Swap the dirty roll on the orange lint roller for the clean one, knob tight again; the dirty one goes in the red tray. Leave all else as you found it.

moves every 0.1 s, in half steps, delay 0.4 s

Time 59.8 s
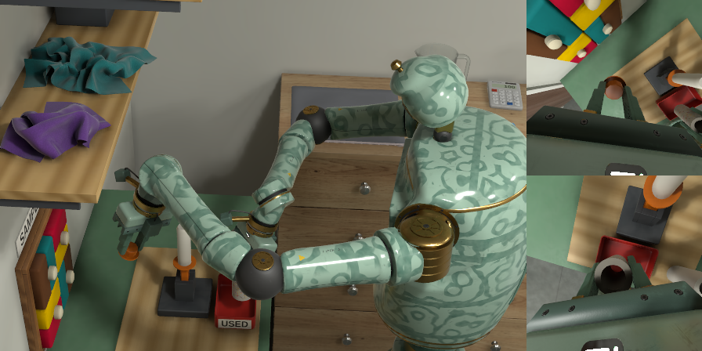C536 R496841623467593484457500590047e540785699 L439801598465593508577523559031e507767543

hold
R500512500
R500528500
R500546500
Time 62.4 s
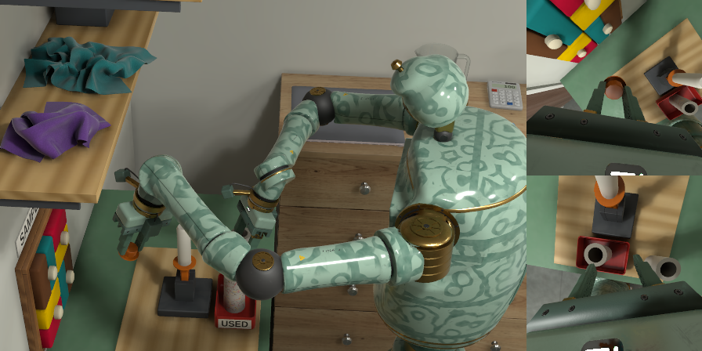C536 R497835641466593489470501595066e544780712 L439801598465593509577523559031e507767543

R506540536
R503530512500502500500
hold
hold
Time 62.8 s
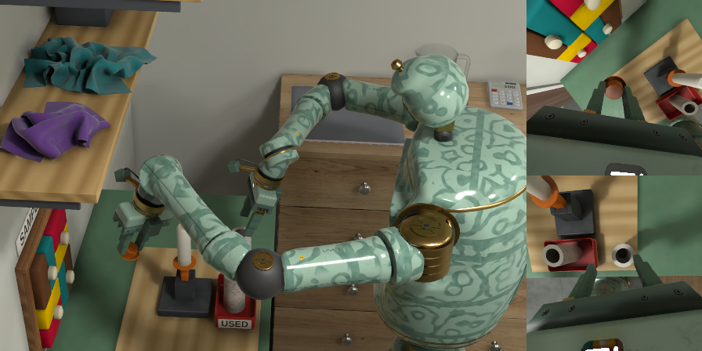C536 R500836664467594496488500599066e554779728 L439801598465593509577523559031e507767543

hold
R496516498502500500497
R488534499
R482552499500500500497
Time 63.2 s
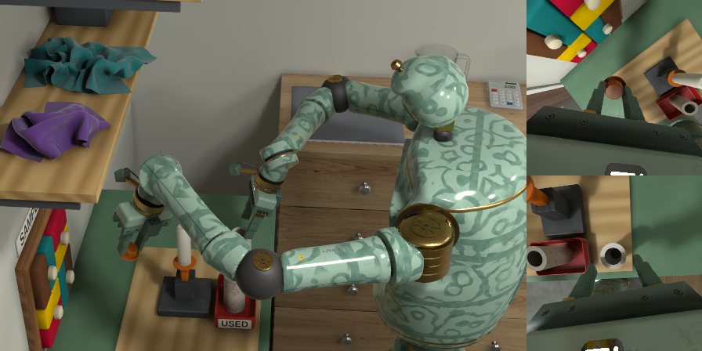C536 R501841667467594496489500599066e557782730 L439801598465593508577523559031e507767543

R478560499
R482558497500500500497
R486544499
R492526498500500500497
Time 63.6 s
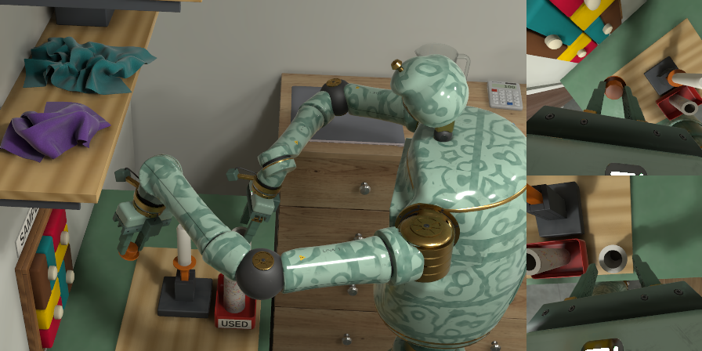C536 R499846667467594497489500599060e556784729 L439801598465593508577523559031e507767543

R496512500
hold
hold
R502498500500500502497
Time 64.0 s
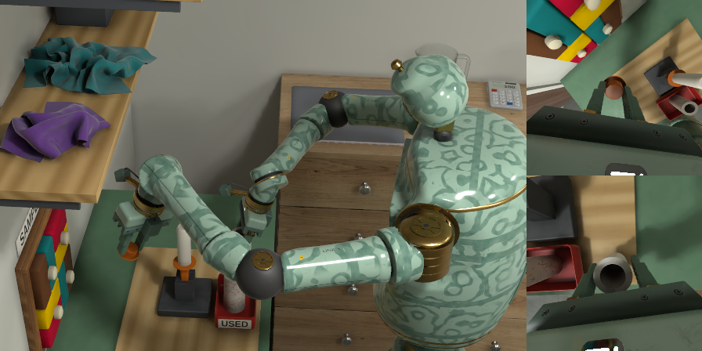C536 R495857666468595497489500599054e556790725 L439801598465593508577523559031e507767543

R500498500500500502496
R500500500500500500500
R500500500500500500497
hold
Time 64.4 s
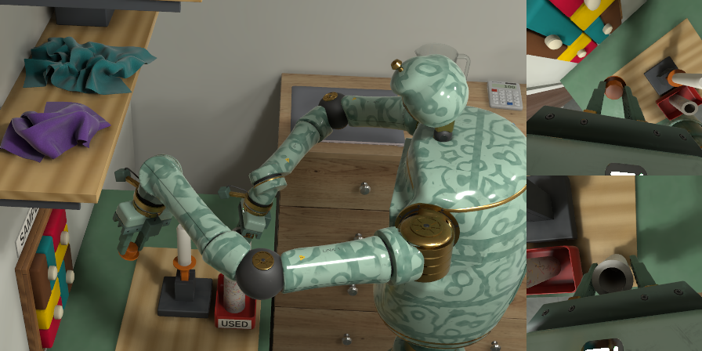C536 R495858666467594497489500599051e555791725 L439801598465593508577523559031e507767543

hold
hold
hold
R502480500
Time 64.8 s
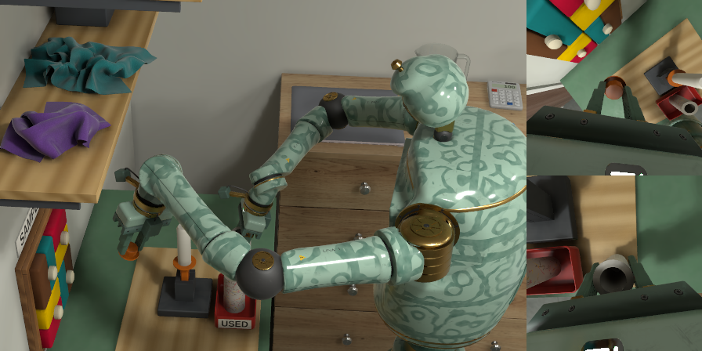C536 R495857666467594496489500599049e556791725 L439801598465593508577523559031e507767543

R502456500
R496426494
R489406488
R481398477500496500500
R475400471500494498500
R468402465500492500500
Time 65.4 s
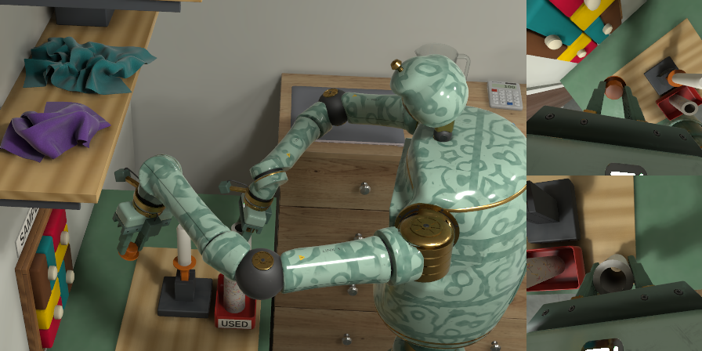C536 R495852666467594497489500599049e555789726 L439801598465593508577523559031e507767543

R466402461500492500500
R464402458500492500500
R464404458500492500500
R464404458500492500500
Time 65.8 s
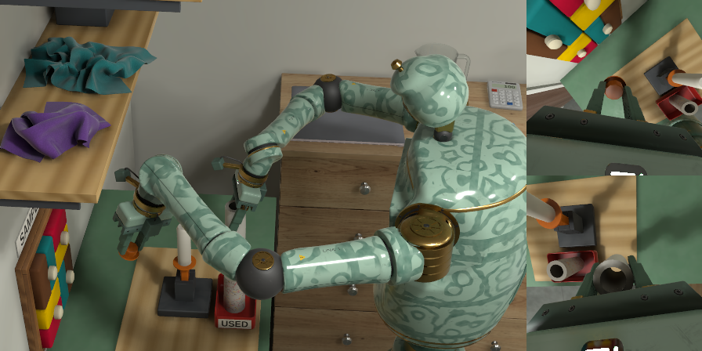C536 R490831662467594496486500599049e551778724 L439801598465593508577523559031e507767543

R462408458500492500500
R454418448500492502500
R445432438500492502500
R439456433500490502500
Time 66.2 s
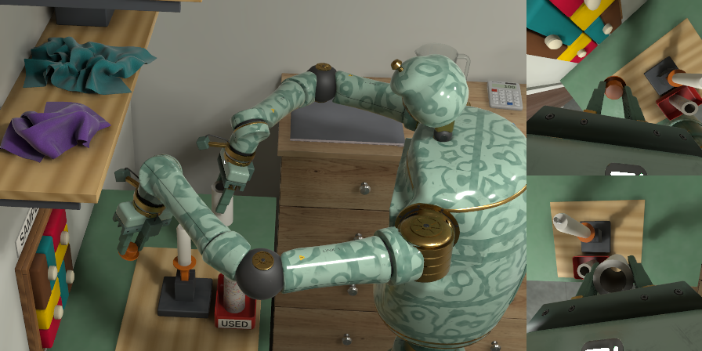C536 R483811653468594494481500598049e545766716 L439801598465593508577523559031e507767543

R439476433500490500500
R452492446
R466498463500496502500
R483500483
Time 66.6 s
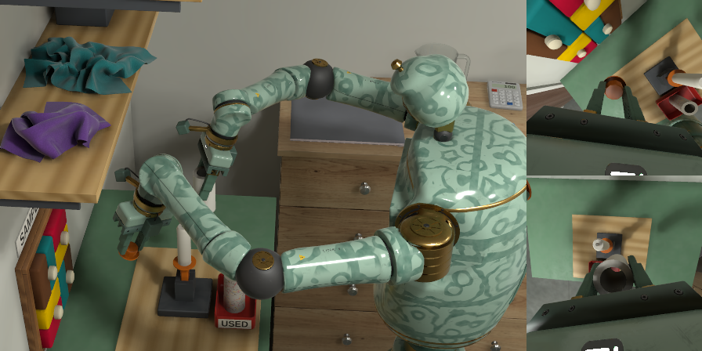C536 R472796642468594492475500597049e540755701 L439801598465593508577523559031e507767543

hold
hold
hold
hold
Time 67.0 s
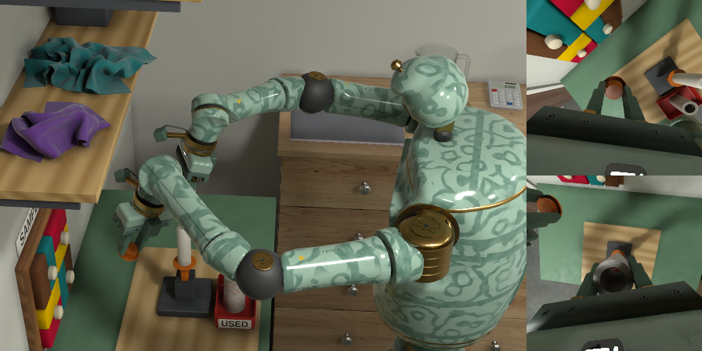C536 R463794632469595490470500595049e537753682 L439801598465593508577523560031e507767543

hold
R500512500
R500522500
R500528500
R500528502
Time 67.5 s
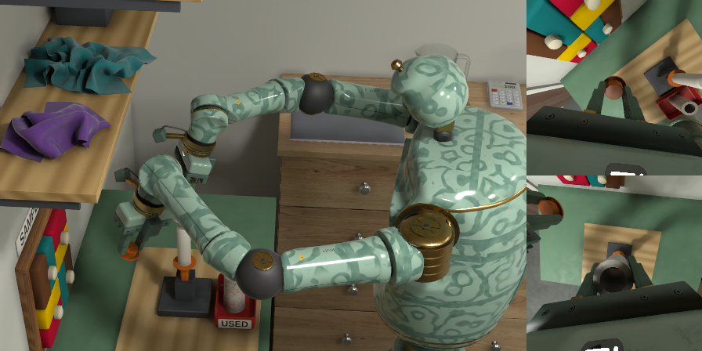C536 R463794631469594490470500595049e537753681 L439801598465593509577523559031e507767543

R502532500
R502538500
R502550500
R502564500
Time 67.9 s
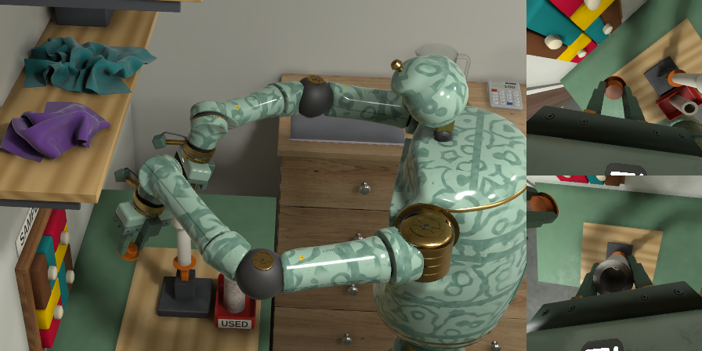C536 R462799631469594490470500595049e536756681 L439801598465593508577523559031e507767543

R502574500
R502576500
R500566500
R502554500
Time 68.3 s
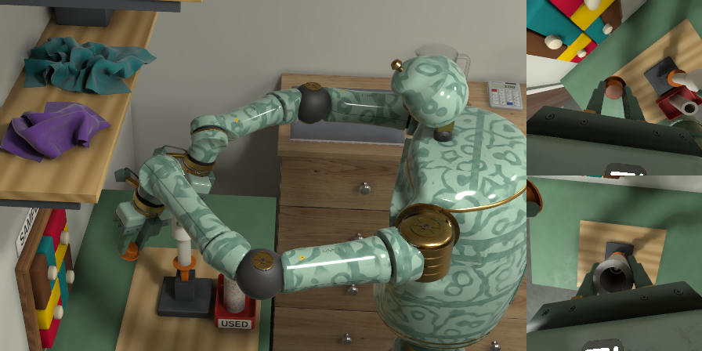C536 R462808631468594490470500595049e536760682 L439801598465593509577523559031e507767543

R502534500
R502518502500500500518
hold
hold
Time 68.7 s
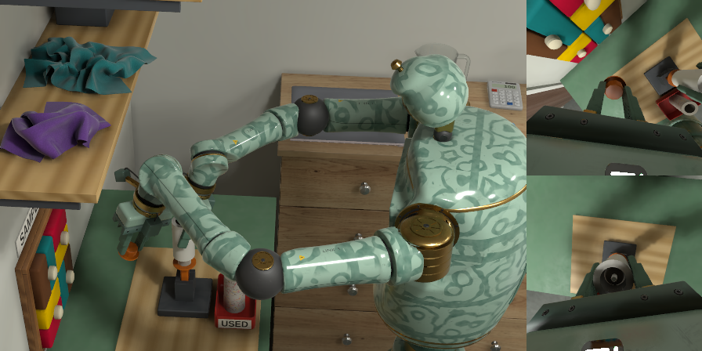C536 R462823631469594490470500595049e536769683 L439801598465593508577523559031e507767543

R500498500
hold
hold
hold
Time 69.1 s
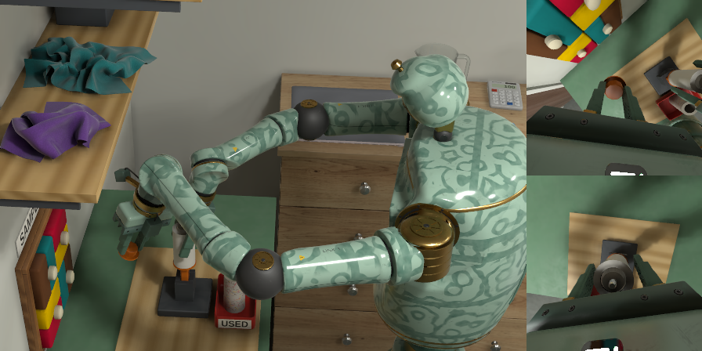C536 R463827632469594490470500595067e536772683 L439801598465593508577523559031e507767543

R508476502
R514452503 L504498504500500498500
R521426511e501466532 L515498519500496494500
R529416521500500500505 L530500541497492488500
R534436551500508500500 L547502566497486478500
R540466580500516500505 L562502583497484472500
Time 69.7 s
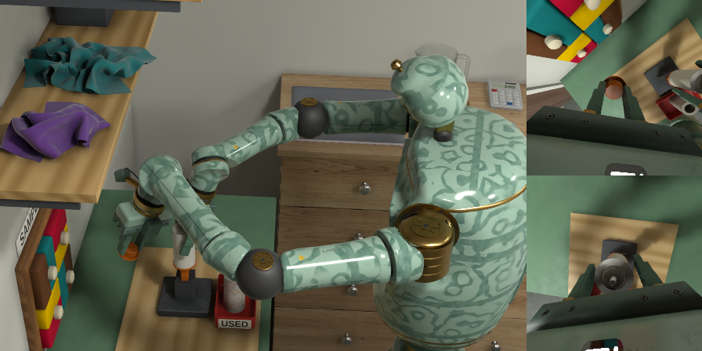C536 R463824632468594490470500595067e536771683 L439801598465593509577523560031e507767543

R541490600500520500500 L568502595495482468500
R541498604500520500504 L568502595495482468500
R543502604500520498500 L564506589497484474500
R543500602500520498500 L555512576497488482500
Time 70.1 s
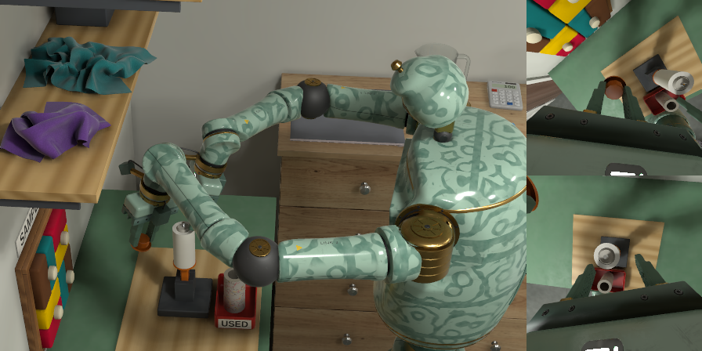C536 R469810639467594492474500596076e537764693 L446802608476597505575515565031e506765550

R541500600500518498500 L540514554499492488500
R538500596500518500500 L526510535500496494500
R531502577500516500500 L513508517
R522502555500512500500 L504508504
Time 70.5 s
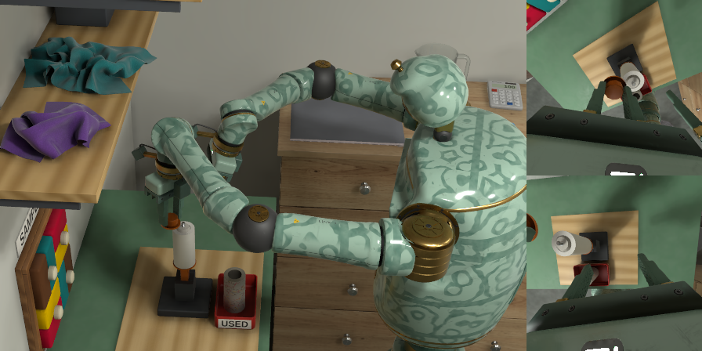C536 R477809660466594496488500599080e544763713 L459803627496600500568503573031e505762569

R513500529 L502508498
L500504498
hold
hold
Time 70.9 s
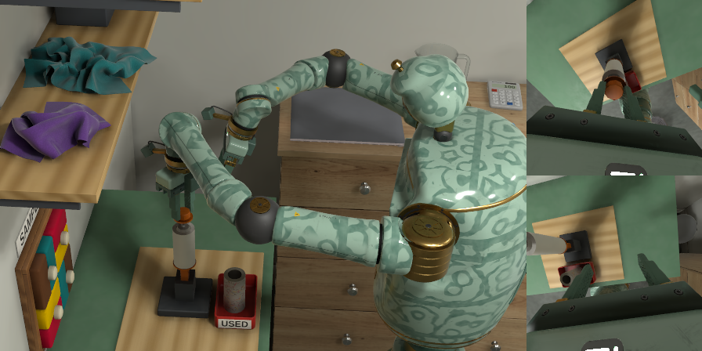C536 R484809678465594499499500600080e553763729 L464805634500600500566501575031e506763576

hold
hold
hold
hold
hold
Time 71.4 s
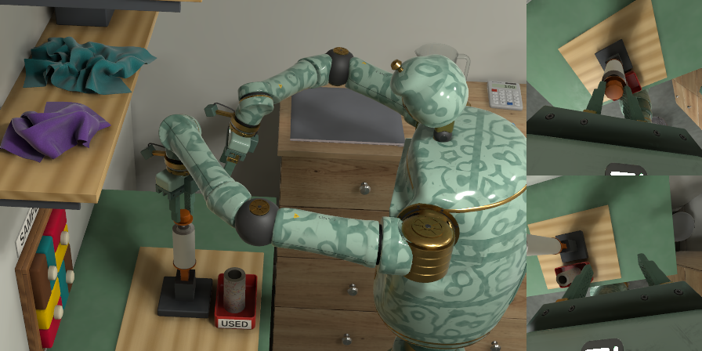C536 R485810680466594500501500600080e556763731 L464806633500600500567500575031e506764576

L502500500
L502502498
L502504498
L502504498
L502506500
L500506500
L500508500
L502508500
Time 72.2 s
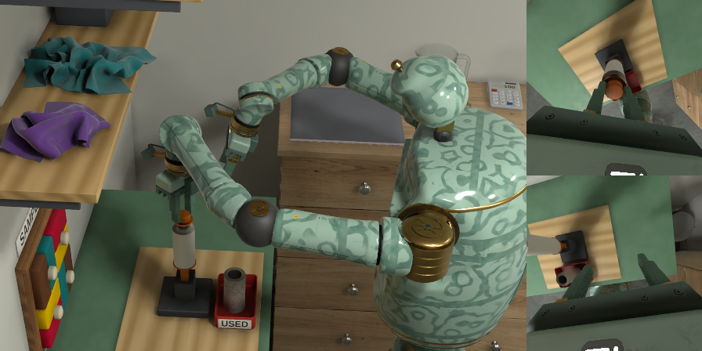C536 R485810680466594500501500600080e555763731 L464807633500600500566500575031e506764576

L502506500
L502504500
hold
L500502498
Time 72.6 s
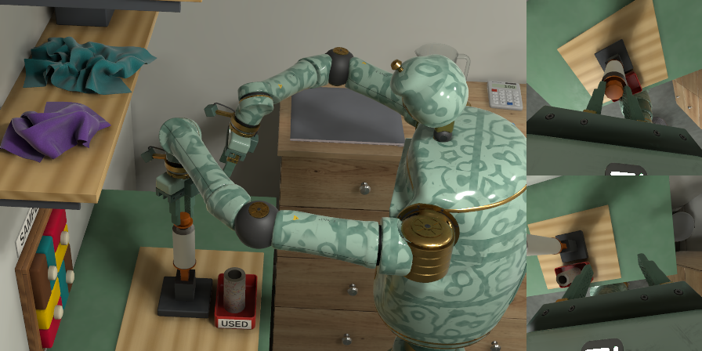C536 R485810680466594500501500600080e555763731 L464809633500600500566500575031e506765576

L500498500
hold
hold
hold
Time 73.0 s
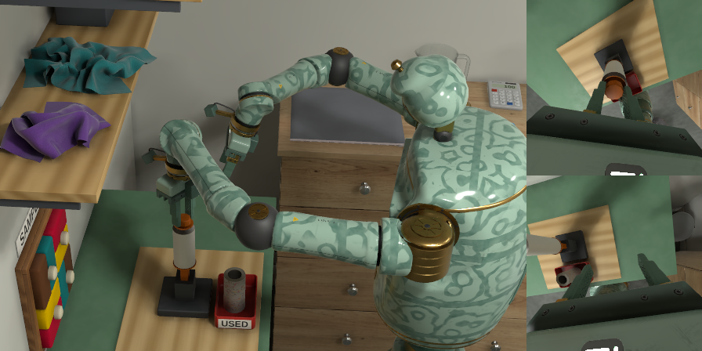C536 R485810680466594500501500600080e555763731 L464809633499600500567501575031e506766575

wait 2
L502500498500546498500
L502500498500594498500
L502500498500614498500
L502500500500614500500
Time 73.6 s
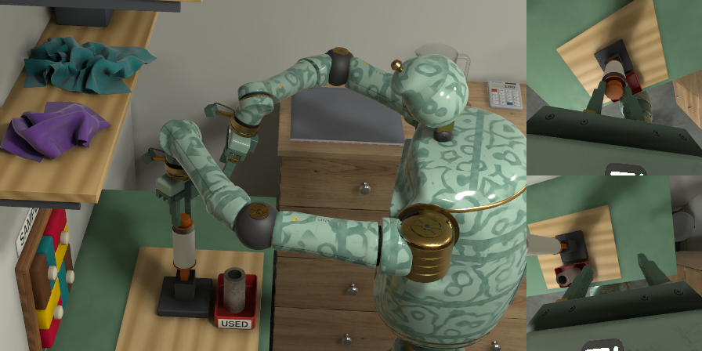C536 R485810680466594500501500600080e555763731 L464809633500600500566500575031e506766576

L500500500500616498500
L500500500500616498500
L500500500500616498500
L502500498500616500500
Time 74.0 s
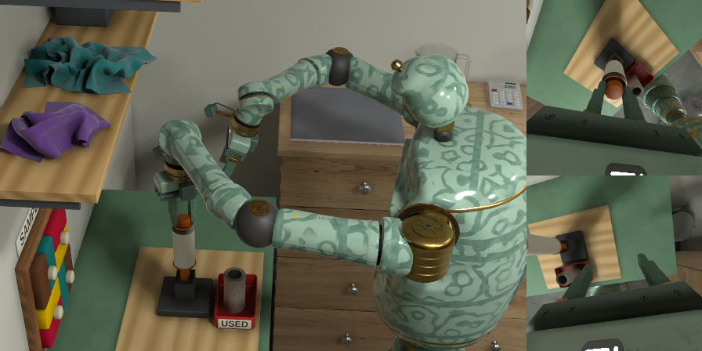C536 R485809680466594500501500600080e555763731 L464809633500600500595500531031e506763575

L502500498500616500500
L502500498500616498500
L500500500500616498500
L500500500500616498500
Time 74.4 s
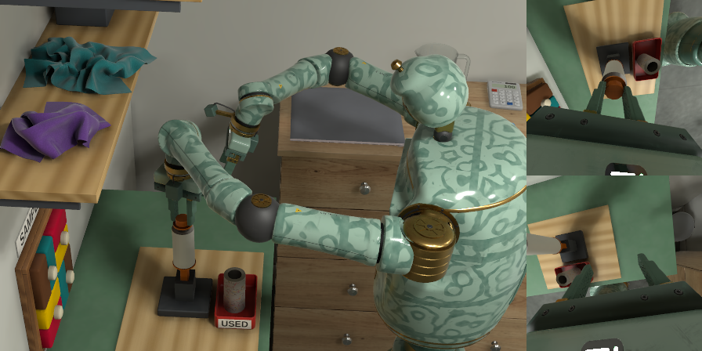C536 R485810680466594500501500600080e555763731 L464809633500600500587500451031e506760575

L502500500500616500500
L502500498500618500500e500500496
L500502498500616498500
L500502500500616498500
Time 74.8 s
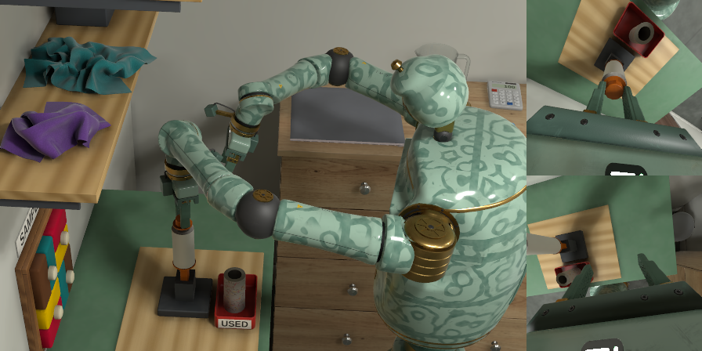C536 R485810680466594500501500600080e555763731 L464809633500600500522500402031e507758575

L500502500500616500500
L502502500500616500500
L500502500500616498500
L500502500500618498500
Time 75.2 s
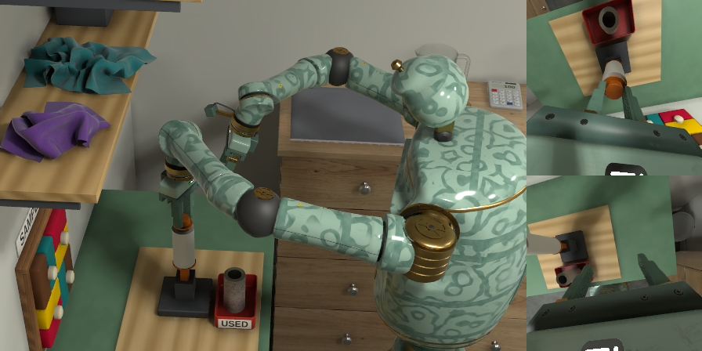C536 R485809680466594500501500600080e555763731 L464810633500600500442500418031e507757575

L500502500500618498500
L502502500500616500500
L502502500500616500500
L502502498500616498500
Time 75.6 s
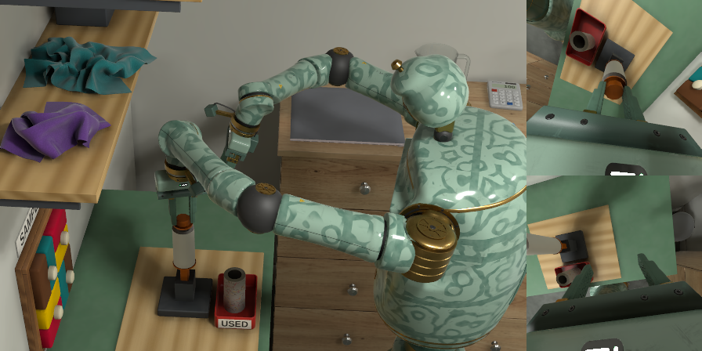C536 R485809680466594500501500600080e555763731 L464810633500600500401500488031e507754575

L500502500500616498500
L500502500500610498511
L502502500500570500500
L502500500500518500500
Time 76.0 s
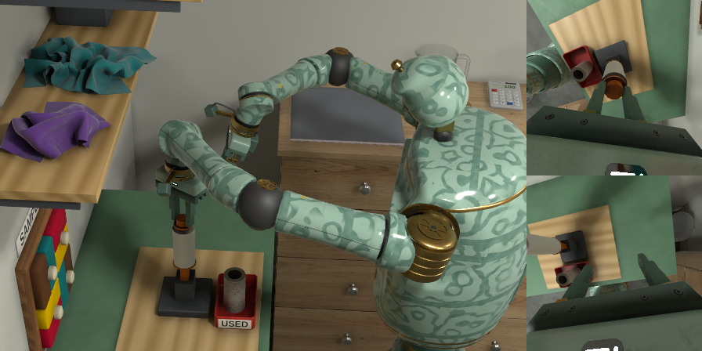C536 R485809680466594500501500600080e555763731 L464810633500600500424500565031e507752575

L502498500500456500500
L502498500500410500500
L502500500500388502500
L500500498498386502500
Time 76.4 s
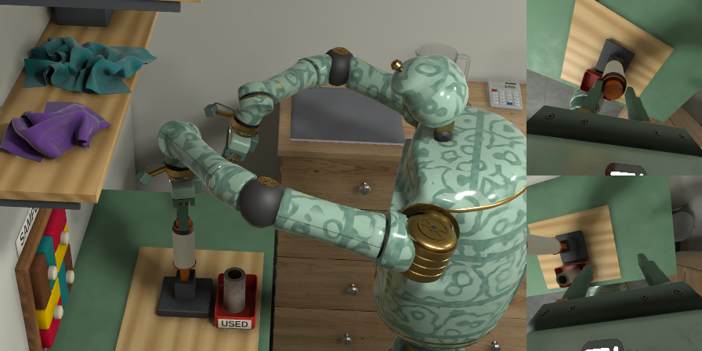C536 R485810680466594500501500600080e555763731 L464810633500600500486500599042e508752576

L500498498500384500500e498510498
L502498500500384500500
L502500500500384502500
L502500500498384502500
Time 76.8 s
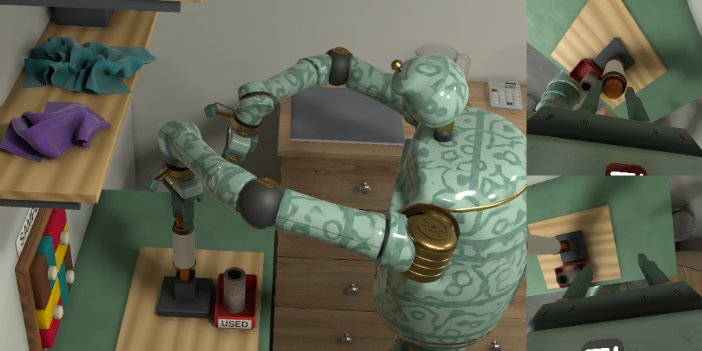C536 R485810680466594500501500600080e555763731 L464810633500600500439500579042e508752575

L500498500500384502500
L500498500500384502500
L502498500500386502500e498512496
L502498500500384500500
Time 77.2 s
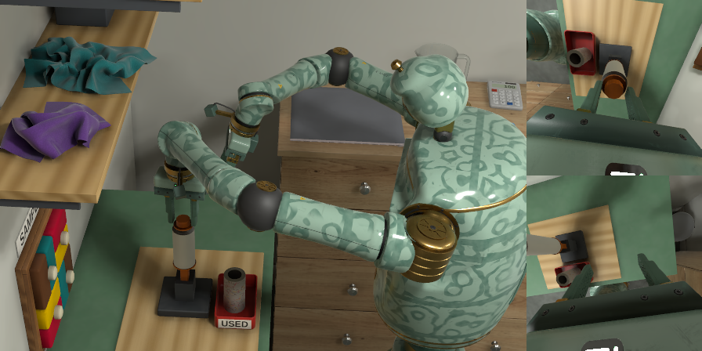C536 R485810680466594500501500600080e555763731 L464810633500600500400500508042e507754575

L502500500500384500500
L500500500500384502500
L502500500498384502500
L502498500498384500500
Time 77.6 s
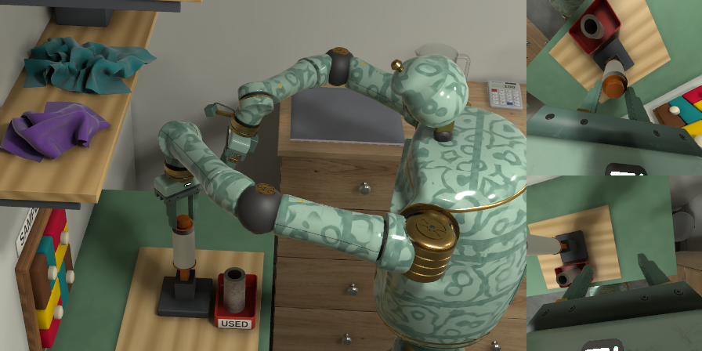C536 R485809680466594500501500600080e555763731 L464810633500600500427500432042e507755575

L502498500500384500500
L500498500500384502500
L500500498500384502500e498518496
L502500500500392500460
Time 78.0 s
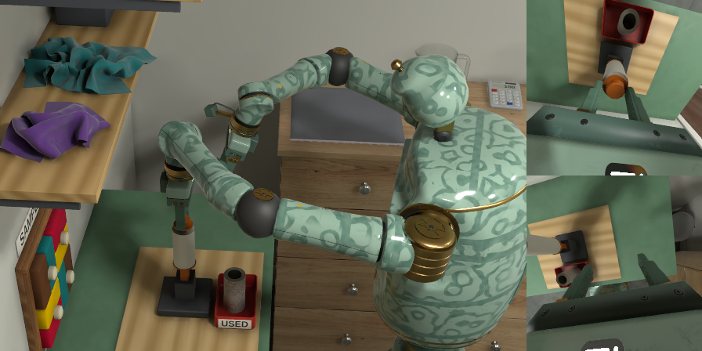C536 R485810680466594500501500600080e555763731 L464810633500600500501500400042e507757575

L502500500500432500500
L502498500500482500500
L502498500500544500500
L502498500500590500500
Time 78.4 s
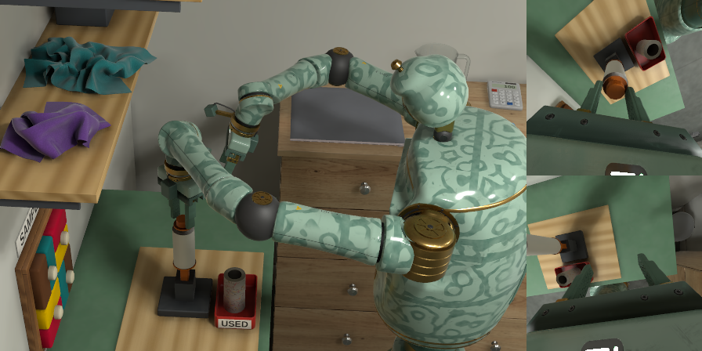C536 R485810680466594500501500600080e555763731 L464810633500600500575500434042e506760575

L500498500500612500500
L500498500500616500500
L500498500500616500500
L502498498500616500500
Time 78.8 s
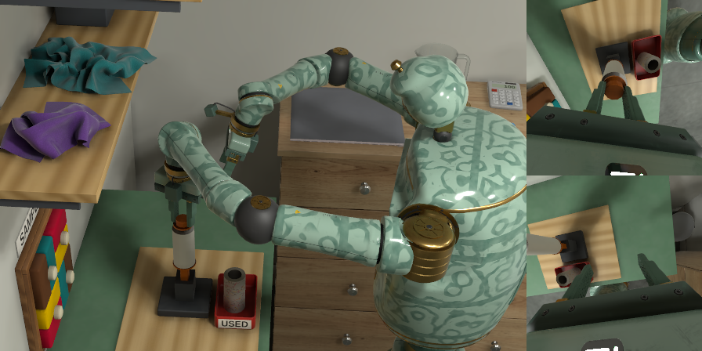C536 R485809680466594500501500600080e555763731 L464810633500600500586500448031e506761575

L502498498500616500500
L500498498500616500500
L500498500500616498500
L500498500500616498500
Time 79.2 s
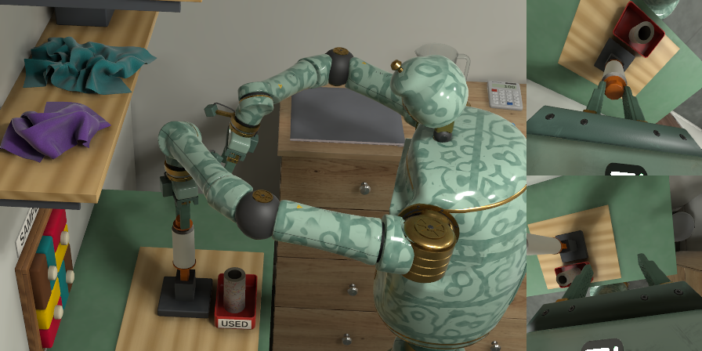C536 R485810680466594500501500600080e555763731 L464810633500600500521500402031e507758575

L502498500500616500500
L502498498500616500500e500498498
L502498498500616500500
L500498498500616498500
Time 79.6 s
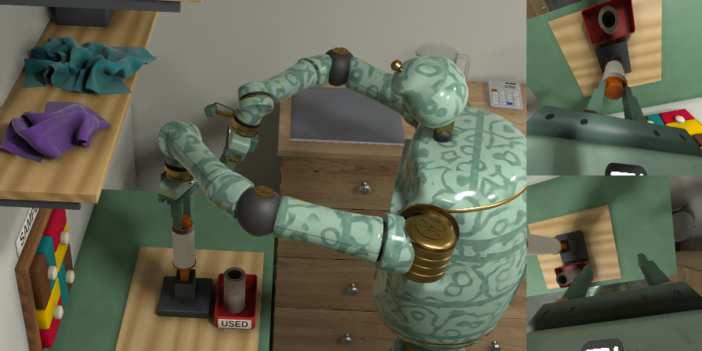C536 R485810680466594500501500600080e555763731 L464810633500600500442500419031e507756575

L500498500500616498500
L502498500500616500500
L502498500500616500500
L502498498500616498500
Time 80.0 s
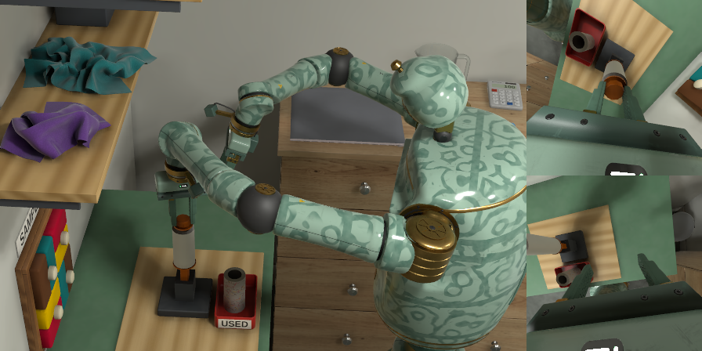C536 R485810680466594500501500600080e555763731 L464810633500600500401500489031e507755575

L500498498500616498500
L502498500500608498500
L502498500500570500500
hold
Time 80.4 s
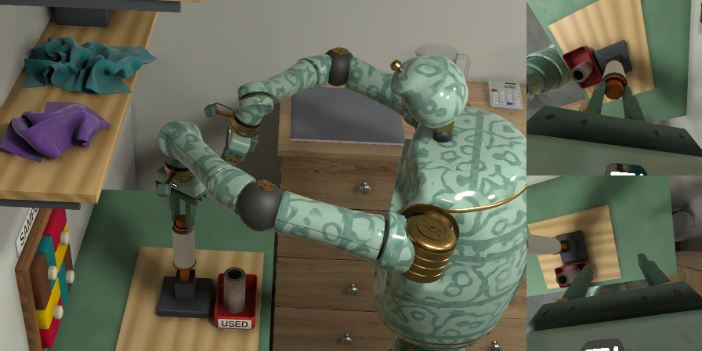C536 R485810680466594500501500600080e555763731 L464810633500600500425500566031e507753575

hold
hold
L502498500500500500510
L502498500500492500500
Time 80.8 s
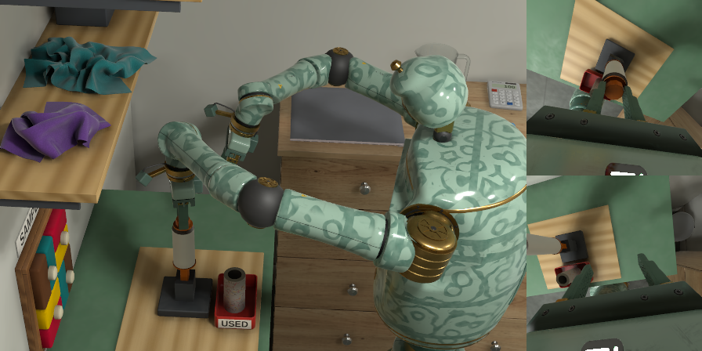C536 R485810680466594500501500600080e555763731 L464810633500600500486500599031e508752575

L502498498500452500500
L500498498500410500500
L500498500498388500500
L502498500498384500500
L502498500500384502500
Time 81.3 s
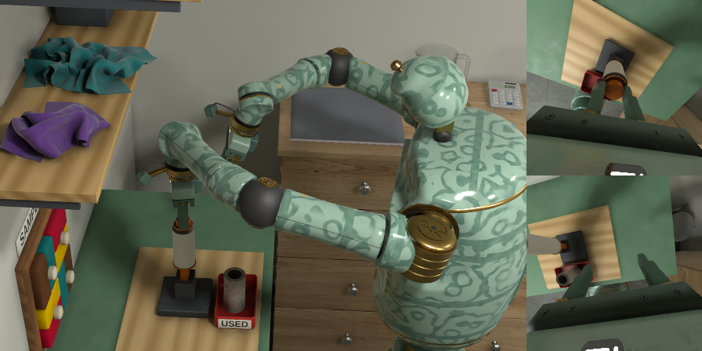C536 R485810680466594500501500600080e555763731 L464810633500600500482500598031e508752575

L502498500500384502500e498514492
L502500500500384502500
L502500500500384502500
L500498500500384502500
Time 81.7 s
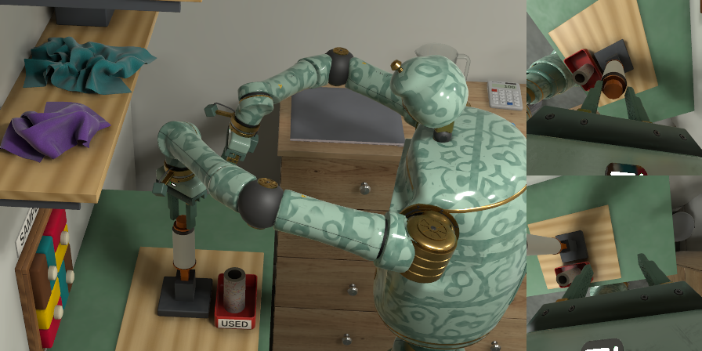C536 R485810680466594500501500600080e555763731 L464810633500600500418500557041e508752576

L500498500500384500500
L500500500500384500500
L502500500498384500500
L502498500498384502500
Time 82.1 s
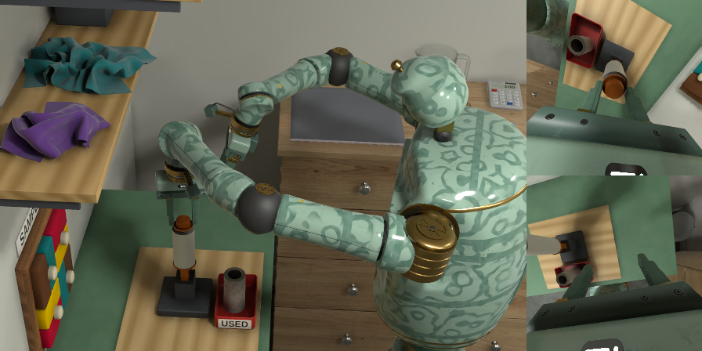C536 R485810680466594500501500600080e555763731 L464810633500600500403500477041e507755575

L502498500500384502500
L502500498500384502500
L502500500500384502500
L502500500500384500500
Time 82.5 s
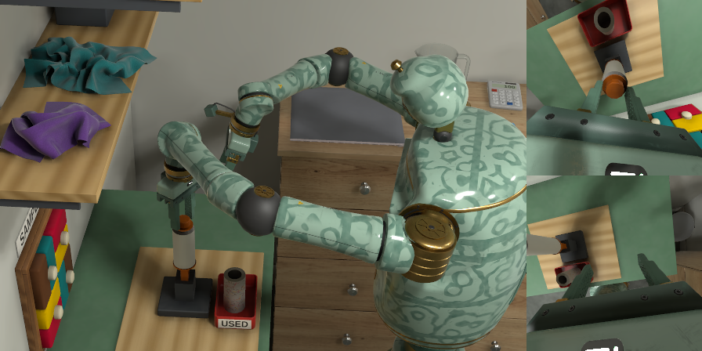C536 R485810680466594500501500600080e555763731 L464810633500600500452500412041e507756575

L500498500500384500500
L500498500500384500500e498518504
L502498500498386502500
L502500500498384502500
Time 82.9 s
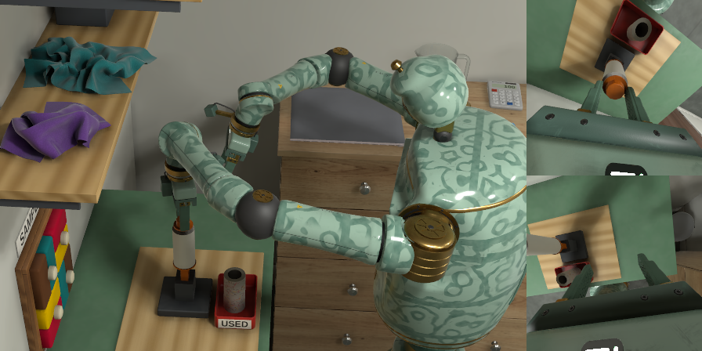C536 R485810680466594500501500600080e555763731 L464810633500600500532500405041e506758575

L502500500500384502500
L502498500500384500500
L500498500500384500500
L502500500500384500500
